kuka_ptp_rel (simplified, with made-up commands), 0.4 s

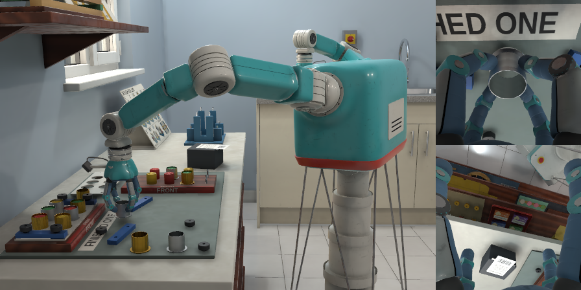R joints 81 81 -42 138 119 -101 -9, 281 -265 257, 0 0 -100, 0 100 0, 126, tips 0 -73 123, 72 0 123, 0 72 123, -72 0 123. L joints 86 92 -114 80 -66 60 -21, 415 609 50, 0 0 -100, 96 -27 0, 32, tips 0 23 123, 24 0 123, 0 -23 122, -22 0 122. Torso joints 399. Base. Camera -459 1517 457, 53 -83 -20, -85 -53 -2

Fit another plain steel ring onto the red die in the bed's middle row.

R: PTP_REL {A1 -0.02, A2 -0.14, A3 -0.09, A4 -0.09, A5 -0.12, A6 -0.03, A7 0.01}
L: PTP_REL {A1 10.90, A2 0.09, A3 -1.47, A4 9.40, A5 -3.78, A6 5.60, A7 12.28}
L: GRIP(17.3)
